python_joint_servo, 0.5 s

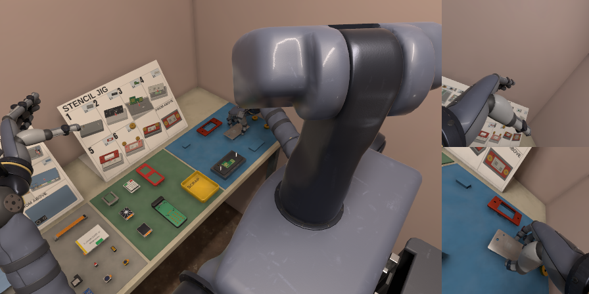R joints 16 28 23 74 34 -67 -25, 544 -531 18, 0 0 -100, 100 -7 0, 31, tips 15 15 124, 15 79 126, 6 44 64, -10 41 57, -21 41 52. L joints 32 13 -4 113 60 -52 51, 587 74 441, 18 -98 -9, -95 -15 -29, 96, tips 15 12 123, 21 -106 124, 4 -106 125, -13 -107 122, -28 -104 102. Torso joints 796. Base. Camera -1 225 824, 46 -55 -70, -77 -64 0
right.servo_j([0.285, 0.496, 0.397, 1.292, 0.588, -1.166, -0.441])
right.gripper.move(0.031)
right.move_thumb(0.015, 0.015, 0.124)
right.move_index(0.015, 0.079, 0.126)
right.move_middle(0.006, 0.044, 0.064)
right.move_ring(-0.010, 0.041, 0.057)
right.move_little(-0.021, 0.041, 0.052)
left.servo_j([0.556, 0.221, -0.077, 1.966, 1.048, -0.915, 0.892])
left.gripper.move(0.096)
left.move_thumb(0.015, 0.012, 0.123)
left.move_index(0.021, -0.106, 0.124)
left.move_middle(0.004, -0.106, 0.125)
left.move_ring(-0.013, -0.107, 0.122)
left.move_little(-0.028, -0.104, 0.102)
torso.move(0.796)
base.move(0.000, 0.000, 0.000)

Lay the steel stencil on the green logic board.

right.servo_j([0.196, 0.474, 0.406, 1.591, 0.560, -1.332, -0.302])
right.gripper.move(0.017)
right.move_thumb(0.016, 0.030, 0.122)
right.move_index(0.017, 0.063, 0.124)
right.move_middle(0.006, 0.045, 0.063)
right.move_ring(-0.010, 0.043, 0.056)
left.servo_j([0.556, 0.222, -0.076, 1.967, 1.049, -0.915, 0.892])
